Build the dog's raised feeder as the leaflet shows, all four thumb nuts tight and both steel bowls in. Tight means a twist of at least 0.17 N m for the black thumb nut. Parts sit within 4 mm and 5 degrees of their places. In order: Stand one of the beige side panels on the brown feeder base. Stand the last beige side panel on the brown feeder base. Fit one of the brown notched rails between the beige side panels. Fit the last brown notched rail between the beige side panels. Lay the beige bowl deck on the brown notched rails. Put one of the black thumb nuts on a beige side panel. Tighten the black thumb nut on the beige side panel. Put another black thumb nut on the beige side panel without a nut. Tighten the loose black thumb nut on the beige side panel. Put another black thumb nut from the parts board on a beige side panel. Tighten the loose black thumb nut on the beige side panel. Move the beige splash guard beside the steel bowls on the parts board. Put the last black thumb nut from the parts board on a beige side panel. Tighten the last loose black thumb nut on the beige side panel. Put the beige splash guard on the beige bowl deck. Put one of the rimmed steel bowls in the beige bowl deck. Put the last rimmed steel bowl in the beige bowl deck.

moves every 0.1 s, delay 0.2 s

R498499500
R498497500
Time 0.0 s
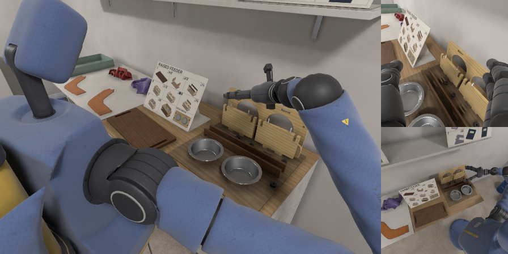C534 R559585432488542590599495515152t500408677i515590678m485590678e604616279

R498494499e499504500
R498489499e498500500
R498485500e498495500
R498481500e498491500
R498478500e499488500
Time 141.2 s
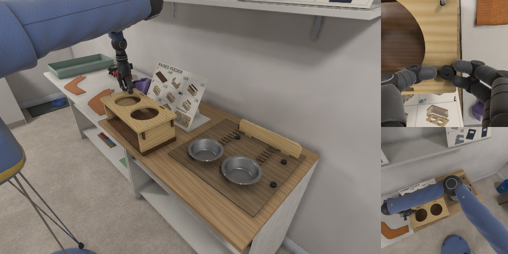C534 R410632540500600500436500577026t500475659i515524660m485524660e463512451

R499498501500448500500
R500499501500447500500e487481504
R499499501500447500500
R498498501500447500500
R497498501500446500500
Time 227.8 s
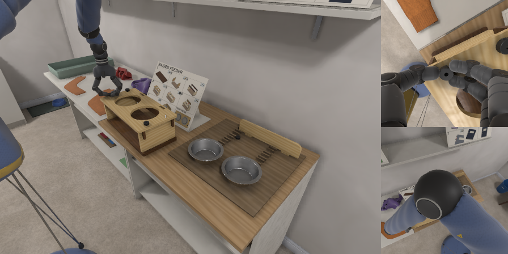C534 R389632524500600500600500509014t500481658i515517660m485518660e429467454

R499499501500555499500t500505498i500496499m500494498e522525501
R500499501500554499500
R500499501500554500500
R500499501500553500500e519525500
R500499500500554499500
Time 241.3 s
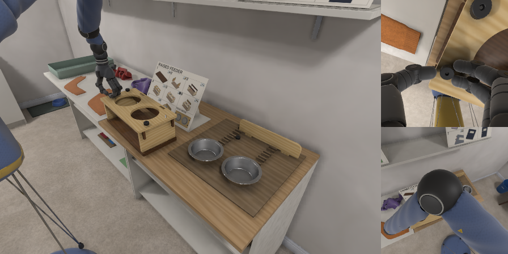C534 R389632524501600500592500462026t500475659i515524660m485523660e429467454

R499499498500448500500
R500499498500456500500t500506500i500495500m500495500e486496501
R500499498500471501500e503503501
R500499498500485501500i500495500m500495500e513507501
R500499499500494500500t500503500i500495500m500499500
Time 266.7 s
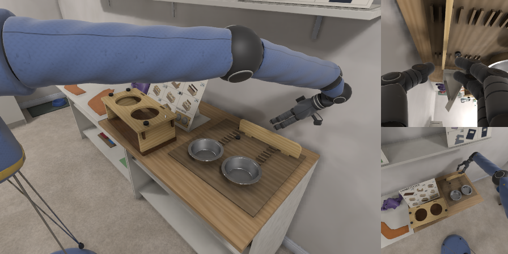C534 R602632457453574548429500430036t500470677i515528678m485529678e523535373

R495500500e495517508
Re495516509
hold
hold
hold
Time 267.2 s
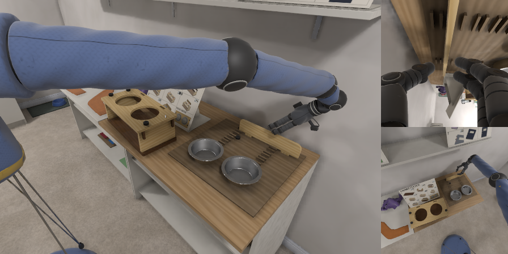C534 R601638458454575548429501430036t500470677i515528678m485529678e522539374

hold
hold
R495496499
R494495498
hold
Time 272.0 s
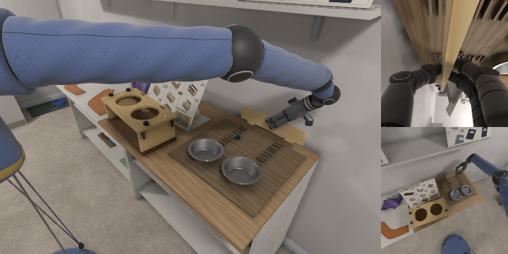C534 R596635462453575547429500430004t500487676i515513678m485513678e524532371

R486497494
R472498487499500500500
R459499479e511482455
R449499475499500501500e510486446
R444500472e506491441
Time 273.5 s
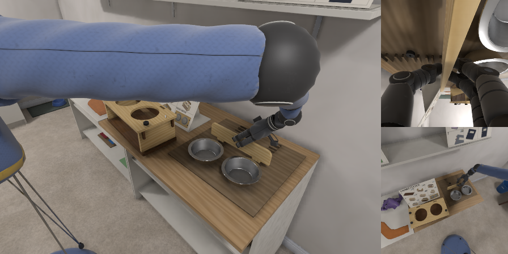C534 R557648444451575545429496429004t500487676i515513678m485513678e530525327

hold
hold
hold
hold
R499498500
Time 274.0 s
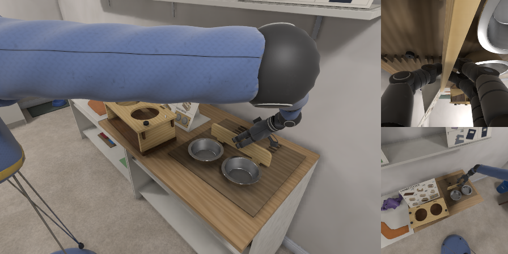C534 R557648443451575545429497429004t500487676i515513678m485513678e530525327

R500499501
R500499501
hold
hold
hold
R499498499
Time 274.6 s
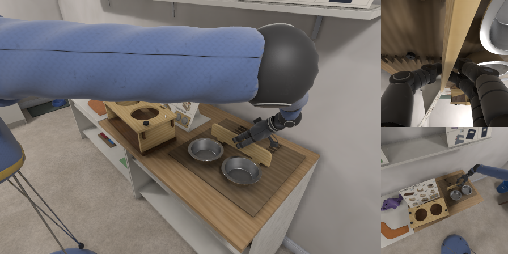C534 R558649444451575545429497429004t500487676i515513678m485513678e530525328

R499500498500499499500
R498501498
R498501500
R498501500
R499501500
R499501500
R499501500
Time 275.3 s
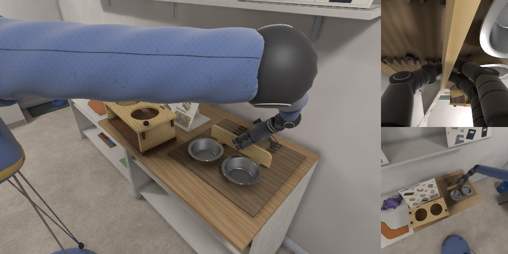C534 R557650443452575545430497429004t500487676i515513678m485513678e530526328

R498500499
R498499499
hold
hold
R499500500
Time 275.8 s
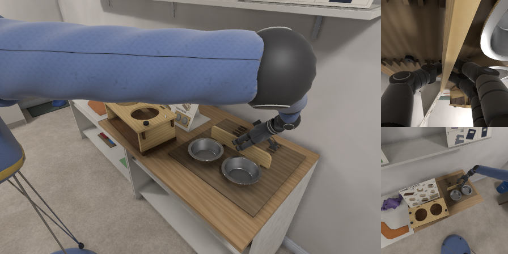C534 R557652443452575545430497429004t500487676i515513678m485513678e530527329

R499502500499500501500
R499503500
R498502500t500517492i500486494m500485494
Rt500506497i500495498m500495498
Rt500499500i500501500m500501500
Rt500498500i500502500m500502500
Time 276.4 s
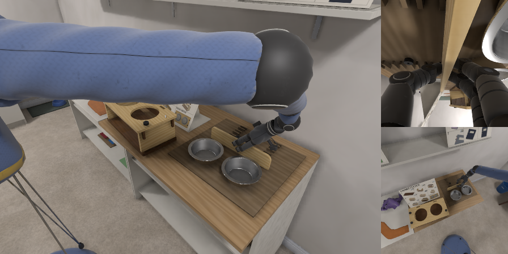C534 R558654444451575544430496429004t500487676i515513678m485513678e530528331

R499499500t500497500i500503500m500503500
Rt500496500i500504500m500504500
Rt500490500i500509500m500509500
hold
Rt500494500
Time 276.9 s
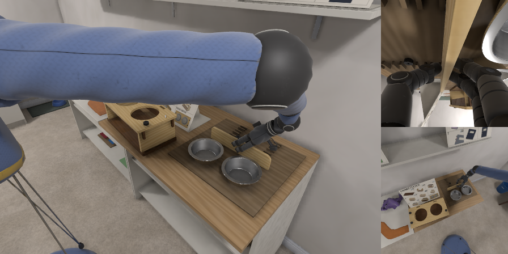C534 R558654444451575544430496429011t500483676i515516678m485517678e530528331

hold
hold
hold
R501487497
R503476494
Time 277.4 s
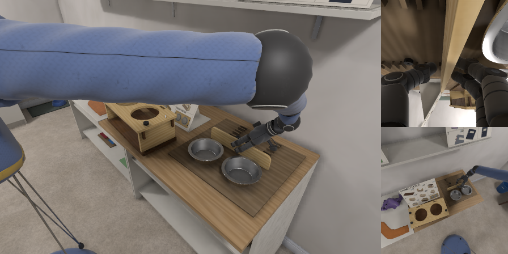C534 R558654443451575544430496429028t500474676i515524678m485524678e530528331

R505467492
R505464493e501491494
R504467495500500500500
R500475498
R499485500
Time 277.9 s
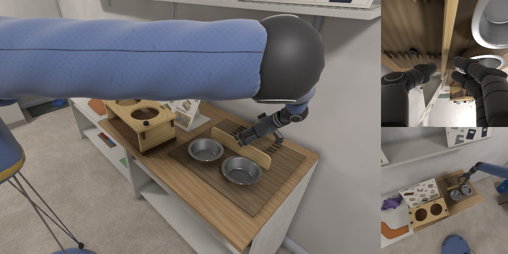C534 R560640440451575545430496429028t500474676i515524678m485524678e529523325

R498494500
hold
hold
Rt500499500i500501500
Rt500490504i500510503m500510503
Rt500473507i500526505m500527505
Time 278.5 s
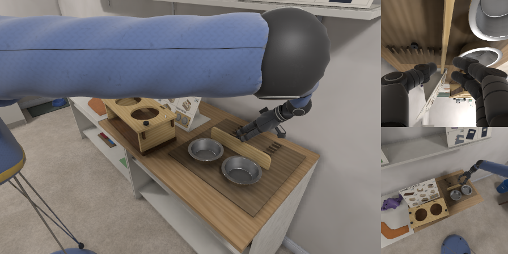C534 R560636440451575544430496429028t500474676i515524678m485524678e529520324

Rt500449503i500549503m500549503
Rt500447497i500551498m500551498
Rt500461494
Ri500522495m500522495
Rt500492497
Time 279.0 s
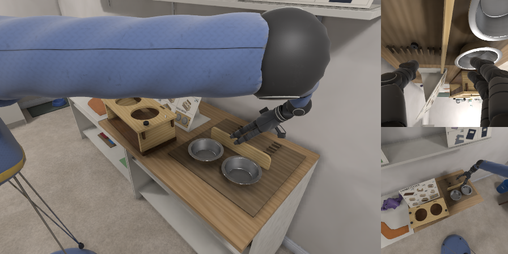C534 R560636440451575544430496429118t500428682i515568683m485568683e529520324

hold
Rt500497499
hold
Rt500499500
Rt500501500
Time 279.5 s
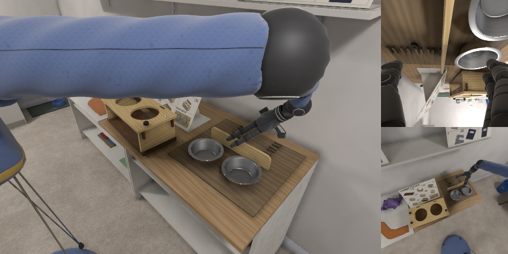C534 R560636440451575544430496429152t500408676i515590678m485590678e529520324

hold
Rt500501500
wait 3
Rt500505500i500496500m500496500
Rt500512500i500488500m500488500
Rt500512500i500488500
Rt500511500i500489500m500490500
Rt500508500i500489500m500490500
Rt500506500i500489500m500489500
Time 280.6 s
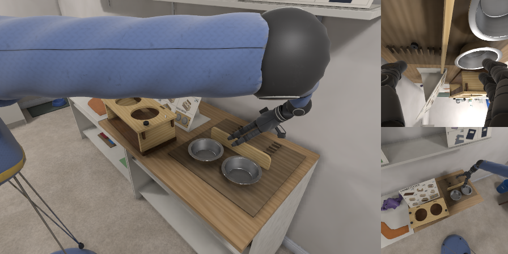C534 R560636440451575544430496429139t500418677i515579678m485579679e529520324

Rt500505500i500489500m500490500
Rt500506500i500489500m500490500
Rt500507500i500489500m500489500
Rt500508500i500489500m500489500
Rt500509500i500489500m500489500
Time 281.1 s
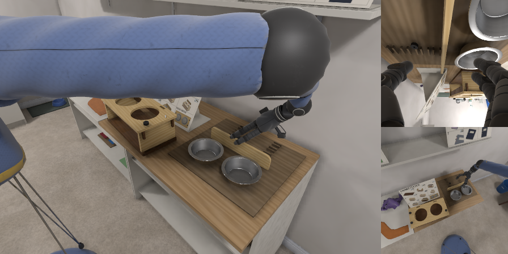C534 R560636440451575544430496429113t500429677i515563678m485565679e529520324

Rt500509500i500488500m500489500
Rt500509500i500488500m500489500
Rt500509500i500488500m500488500
Rt500509500i500488500m500488500
Rt500509500i500488500m500488500
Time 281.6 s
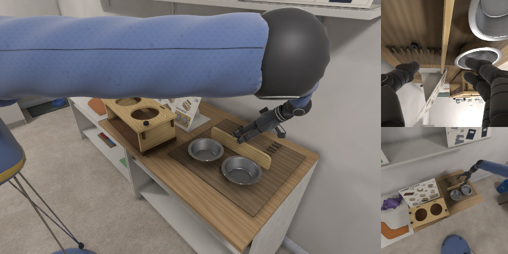C534 R560636440451575544430496429083t500442677i515546678m485548679e529520324

Rt500511500i500489500m500487500
Rt500512500i500494500m500494500
Rt500512500i500496500m500494500
Rt500513500
Rt500503499i500496499m500495499
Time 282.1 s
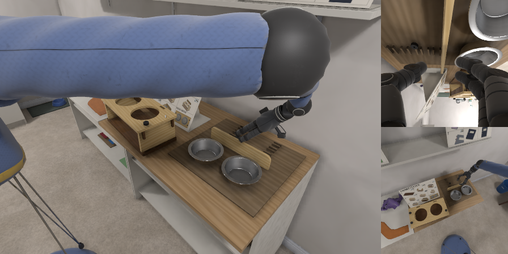C534 R560636440451575544430496429051t500457677i515530678m485531679e529520324

Rt500510497i500491497m500491497
R499497499t500503499i500498499m500498499
R502490495501501499500t500510498i500496499m500496499
R506482492502501499500t500500501i500505501m500505501
R507480489502502499500
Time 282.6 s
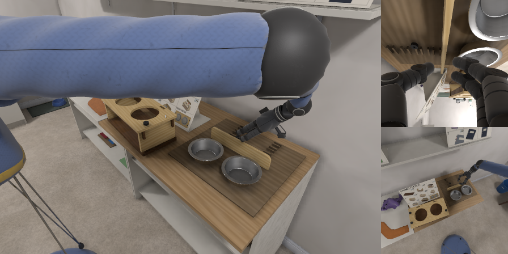C534 R561635440451575544430496429031t500470675i515523676m485524677e529520324

R505486492502501499500i500505501
R499504499t500498501
R493521505501500500500
R492525507
R494518504
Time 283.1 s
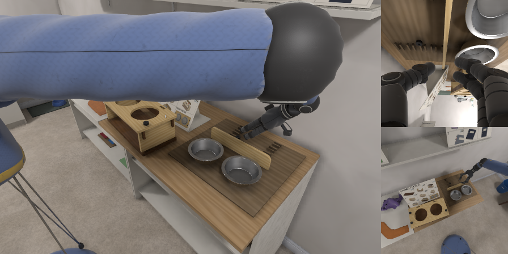C534 R563630437453574548428500430035t500471676i515528678m485528678e529519318

R496507502
hold
R498497500
R498498500
hold
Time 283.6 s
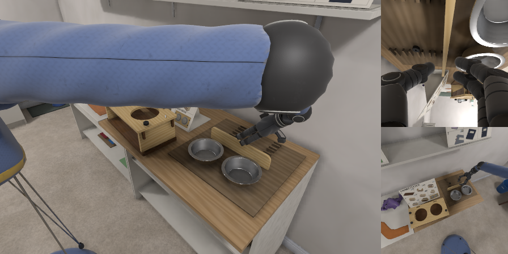C534 R561639439453574548428500430036t500470677i515529678m485528678e529523320

hold
R496508502e501502511
R493518505500500499500e501509513
R491524507e500516513
R492525506e500518512
